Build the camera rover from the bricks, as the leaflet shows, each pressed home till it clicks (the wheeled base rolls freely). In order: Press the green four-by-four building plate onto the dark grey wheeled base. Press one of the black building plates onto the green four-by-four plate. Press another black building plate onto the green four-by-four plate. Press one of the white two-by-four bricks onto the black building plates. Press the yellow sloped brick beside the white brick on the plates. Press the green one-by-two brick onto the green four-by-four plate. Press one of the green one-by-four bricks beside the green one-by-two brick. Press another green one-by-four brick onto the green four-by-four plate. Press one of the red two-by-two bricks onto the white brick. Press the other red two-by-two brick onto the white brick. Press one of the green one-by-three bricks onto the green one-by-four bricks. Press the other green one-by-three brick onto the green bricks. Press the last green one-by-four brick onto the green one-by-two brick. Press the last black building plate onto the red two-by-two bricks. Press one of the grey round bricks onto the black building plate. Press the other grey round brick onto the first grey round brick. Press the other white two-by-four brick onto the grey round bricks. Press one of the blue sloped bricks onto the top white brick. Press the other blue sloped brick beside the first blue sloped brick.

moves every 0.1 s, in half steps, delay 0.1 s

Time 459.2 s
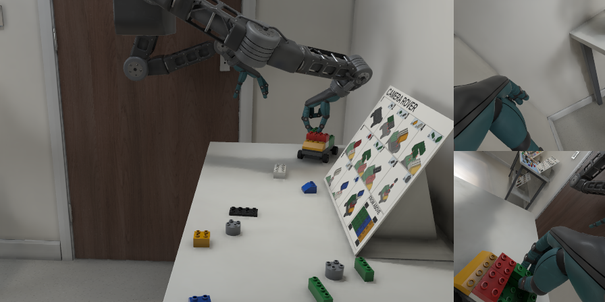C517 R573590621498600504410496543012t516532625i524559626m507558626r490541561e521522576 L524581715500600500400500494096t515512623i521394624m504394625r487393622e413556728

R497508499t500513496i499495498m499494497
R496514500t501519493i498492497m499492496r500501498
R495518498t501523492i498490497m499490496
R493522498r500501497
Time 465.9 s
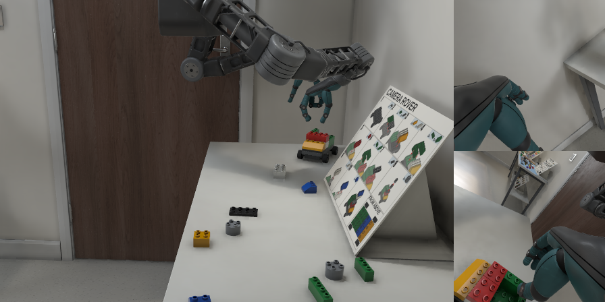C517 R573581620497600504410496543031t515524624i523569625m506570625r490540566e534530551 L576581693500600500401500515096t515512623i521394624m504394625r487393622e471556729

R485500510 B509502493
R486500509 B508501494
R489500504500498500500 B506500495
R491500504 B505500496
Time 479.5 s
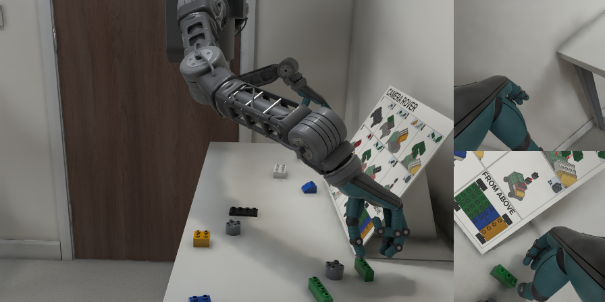C517 R566595434504596473599500514030t515524624i523569625m506570625r490540566e491535513 L583601690500600500402500518096t515512623i521394624m504394625r487393622e479576729

R500500500
hold
hold
R492516514
R486530525500502500500
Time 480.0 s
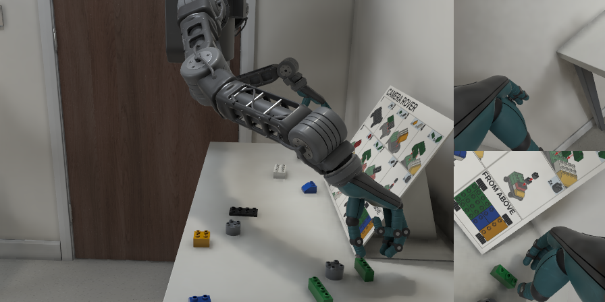C517 R566595434504596472599500514030t515524624i523569625m506570625r490540566e491536513 L583601690500600500402500518096t515512623i521394624m504394625r487393622e479576729

R486540520
R495536508
R503528501
R502518499
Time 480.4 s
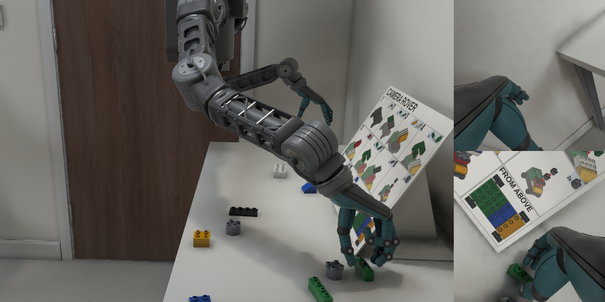C517 R564602437503596473599500513030t515524624i523569625m506570625r490540566e487539515 L583601690500600500402500518096t515512623i521394624m504394625r487393622e479576729

hold
R498504501
hold
hold
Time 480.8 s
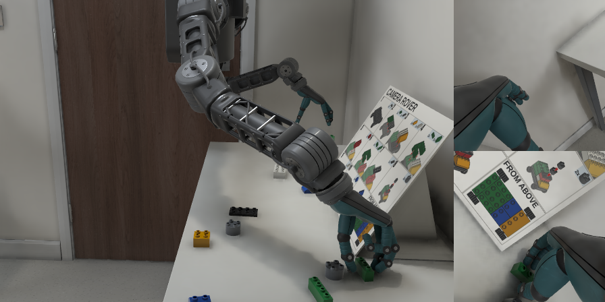C517 R564604437503596472599500513030t515524624i523569625m506570625r490540566e488540515 L583601690500600500402500518096t515512623i521394624m504394625r487393622e479576729

Rt500505500i500495500m500496500
hold
Rt500505500i500495500m500496500
Rt500505500i500495500m500496500
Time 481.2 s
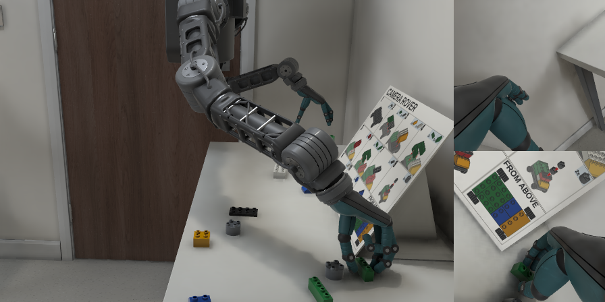C517 R564604437503596472599500513024t515528625i523565625m506567625r490540566e488540515 L583601690500600500402500518096t515512623i521394624m504394625r487393622e479576729

Rt500504500i500495500m500496500
Rt500505500i500495500m500496500
Rt500505500i500494500m500496500
Rt500500499i500499500m500496501
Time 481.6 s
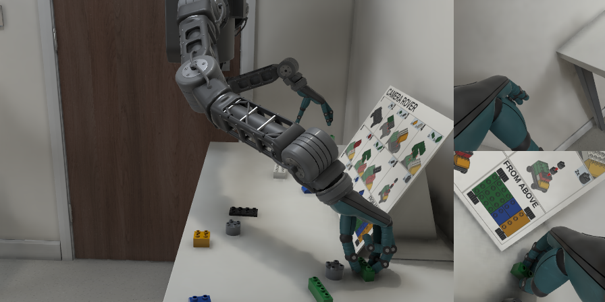C517 R564604437503596472599500513014t515532625i524560626m506562625r490540566e488540515 L583601690500600500402500518096t515512623i521394624m504394625r487393622e479576729

Rt500500499m500498500
R500500500t501507498i499496498m500499499r500500499
R500496500t501509499m500500499r500500497
R497476503i500496499
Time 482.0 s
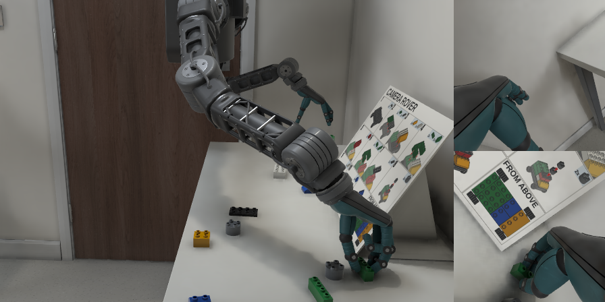C517 R564604437503596472599500513013t515531624i524559626m506560625r490540566e488540515 L583601690500600500402500518096t515512623i521394624m504394625r487393622e479576729

R496456512500502500500t501506499r500500497
R491456533502504499500m500498499r500501498e435498499
R488466554502506499500m500497499e425514511
R484476570502506499500e423526523
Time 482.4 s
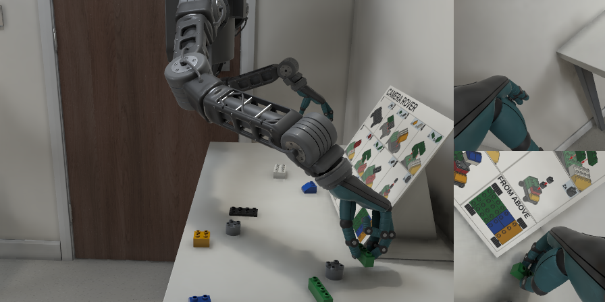C517 R563597440503596473599500512012t515533625i524559626m506562625r490540562e480539514 L583601690500600500402500518096t515512623i521394624m504394625r487393622e479576729

R481480586500508500500e420528530
R477486598500510500500
R476490607502512499500
R477492609502512499500
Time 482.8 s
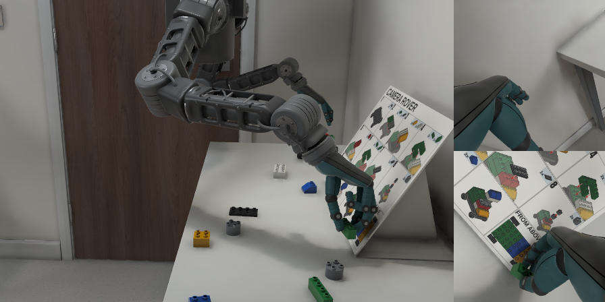C517 R559593458502596472600500506012t515533625i524559626m506561625r490541561e463544520 L583601690500600500402500518096t515512623i521394624m504394625r487393622e479576729

R484492611502510499500
R488492611502510499500
R497492612501510502500
R504492612501512502500
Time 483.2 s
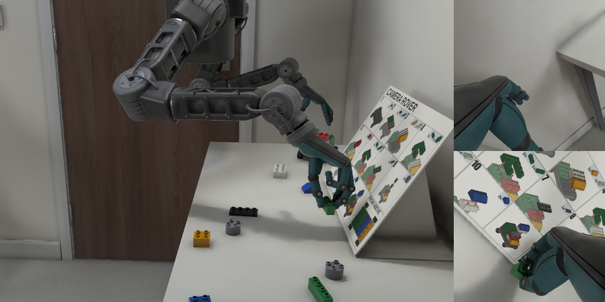C517 R555591481500596473600499498012t515533625i524559626m506561625r490541561e449549530 L583601690500600500402500518096t515512623i521394624m504394625r487393622e479576729

R510492612502512499500
R513494613502512499500
R514494612501510502500
R514492612501510502500
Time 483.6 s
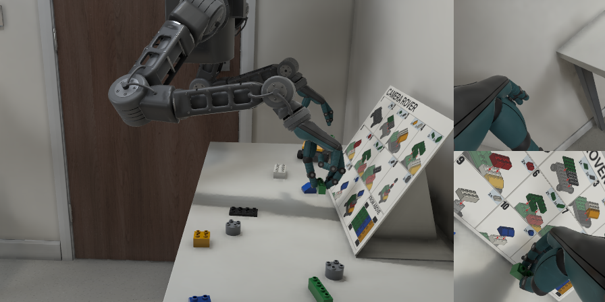C517 R556590504498596474599499489012t515533625i524559626m506561625r490541561e445554537 L583601690500600500402500518096t515512623i521394624m504394625r487393622e479576729

R514492612500510500500
R514492612500512500500
R514492612500512500500
R516492611500510500500
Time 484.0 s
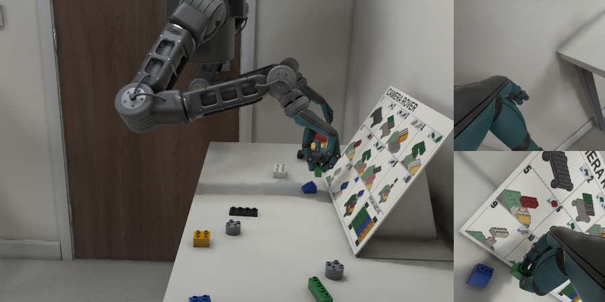C517 R558589528495596474598500481012t515533625i524559626m506561625r490541561e448560542 L583601690500600500402500518096t515512623i521394624m504394625r487393622e479576729

R520492610500510500500
R524492610500510500500
R535490609501510502500
R540488607501510502500
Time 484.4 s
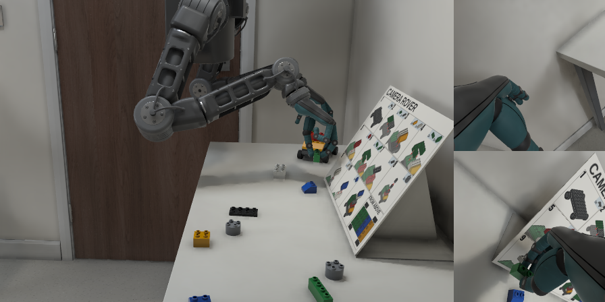C517 R562587551493596474596500473012t515533625i524559626m506561625r490541561e458569547 L583601690500600500402500518096t515512623i521394624m504394625r487393622e479576729

R541484604500510500500
R536482606500510500500
R526480610500510500500
R523480611500510500500
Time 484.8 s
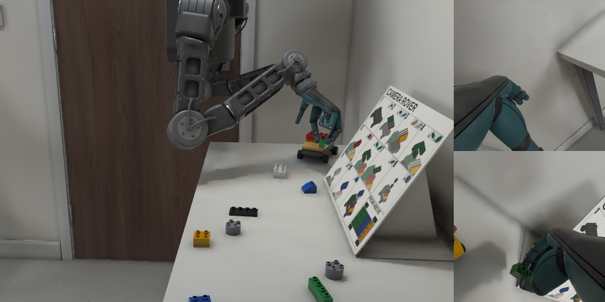C517 R570584573491596475594500466012t515533625i524559626m506561625r490541561e478578558 L583601690500600500402500518096t515512623i521394624m504394625r487393622e479576729

R524488609500510500500e580514570
R532494608501510502500e576508572
R539500605500510500500e573502580
R544502601500510500500t502506498r500500499e561498588
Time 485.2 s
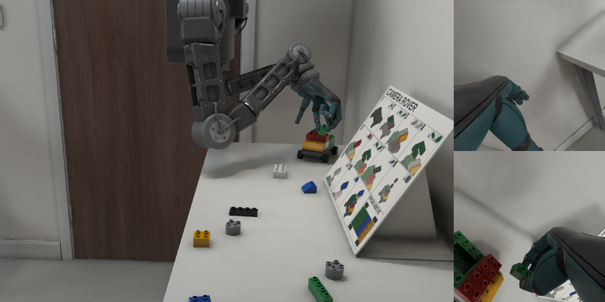C517 R575582596489596475591500459012t515533625i524559626m506561625r490541561e494581573 L583601690500600500402500518096t515512623i521394624m504394625r487393622e479576729

R535506583500508500500e543496576
R526508558500506500500
R513506529
hold
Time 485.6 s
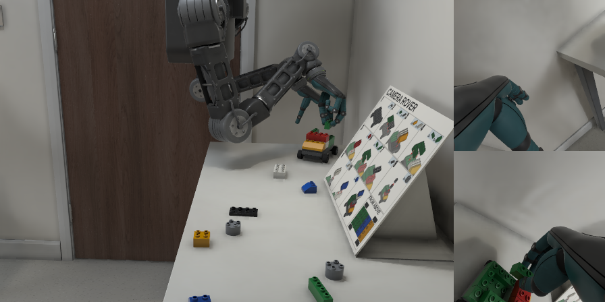C517 R582583614487596476588500453012t516533625i524559626m506561625r490541561e504581588 L583601690500600500402500518096t515512623i521394624m504394625r487393622e479576729

hold
hold
R500510496500504496500
R502520493502510493500
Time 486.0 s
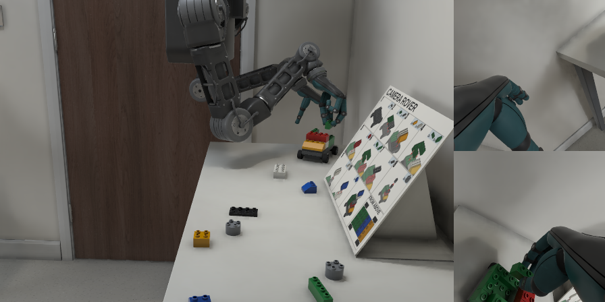C517 R583583615487596476588500453012t516533625i524559626m506561625r490541560e505580589 L583601690500600500402500518096t515512623i521394624m504394625r487393622e479576729

R500528494
R499530496
R499524498
R499516498
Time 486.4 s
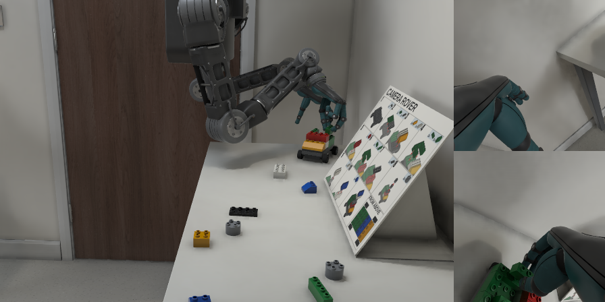C517 R583588614489597477586498449012t516533625i524559626m506561625r490541560e502581589 L583601690500600500402500518096t515512623i521394624m504394625r487393622e479576729

R499512498
R499510498
hold
hold
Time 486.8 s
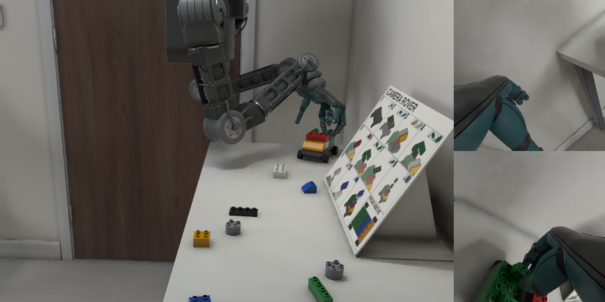C517 R583591613489597477586498449012t516533625i524559626m506561625r490541560e500582588 L583601690500600500402500518096t515512623i521394624m504394625r487393622e479576729

R497510499t501511497i498494498m500496498
R496516500t502517495i498491497m500493497r500500499
R494518500t503520493i498489496m499491496r500501498
R494518500r500501497
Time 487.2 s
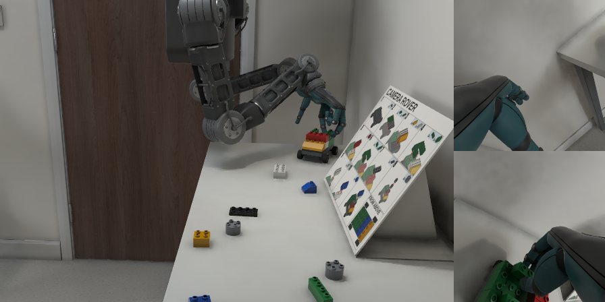C517 R583592613489597477586498449011t515533624i524559626m506560625r490541560e499582588 L583601690500600500402500518096t515512623i521394624m504394625r487393622e479576729

R496516500
Rm500492497r499501498
R496510500
R498508501
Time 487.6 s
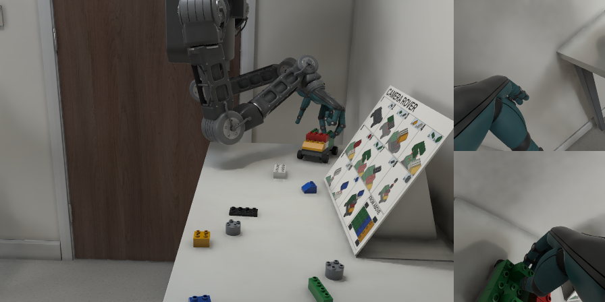C517 R583592613490597477586497449010t514534624i524558625m506560624r490543557e499582588 L583601690500600500402500518096t515512623i521394624m504394625r487393622e479576729

R498506501
R500504500
hold
hold
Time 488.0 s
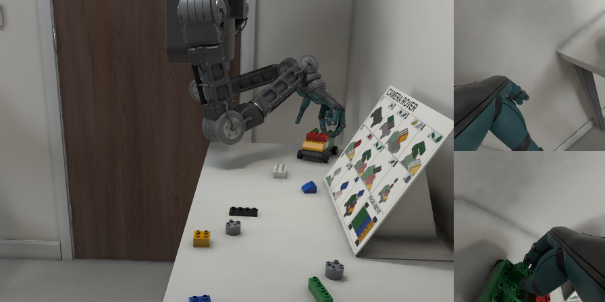C517 R583592613489597477586498449010t515534624i524558625m506559624r489543557e499582588 L583601690500600500402500518096t515512623i521394624m504394625r487393622e479576729

hold
Rt503515496i498492498m500494498r500500499
R500504500t501505499i499497499m500498499r500500499
Rt500499500i500501500m500501500r500500501
Rt500497500i500503500m500503500r500500501
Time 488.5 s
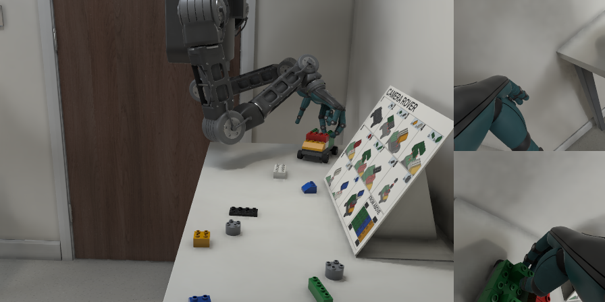C517 R583592613489597477586498449012t515532625i524558626m506560624r489543556e499582588 L583601690500600500402500518096t515512623i521394624m504394625r487393622e479576729

Rt500496500i500505500m500505500
Rt500492499i500511499m500510500r500498504
Rt500494500i500509500m500507501r500499505
R500498500i500505500r500499505
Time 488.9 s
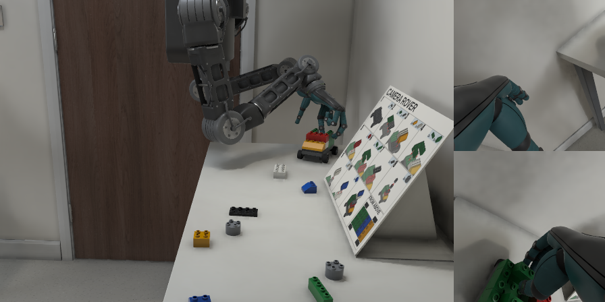C517 R583593613489597477586498449026t514526624i524567625m506568624r489542559e499582588 L583601690500600500402500518096t515512623i521394624m504394625r487393622e479576729

Rr501499505
Rr501499504
R500498500
R500492500
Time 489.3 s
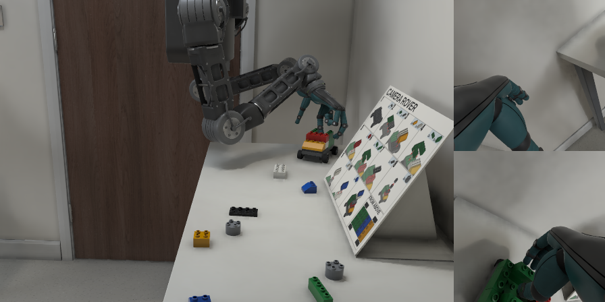C517 R583592613489597477586498449031t514524625i524569625m506570625r490541565e499582588 L583601690500600500402500518096t515512623i521394624m504394625r487393622e479576729

R499482498r500500501
R493466492500502500500
R480456482
R454464457501506497500
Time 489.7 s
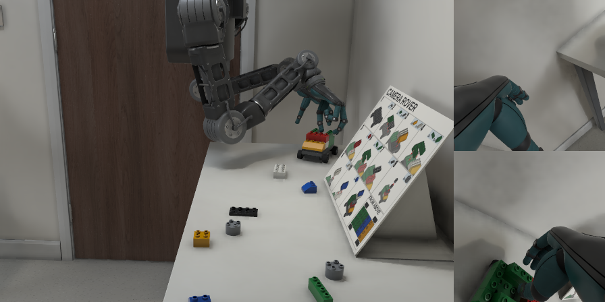C517 R582587612489597477585498448031t514524625i524569625m506570625r490541566e500582588 L583601690500600500402500518096t515512623i521394624m504394625r487393622e479576729

R432480434501508497500
R425494415501512497500
R437502406503512497500
R466508398502514495500
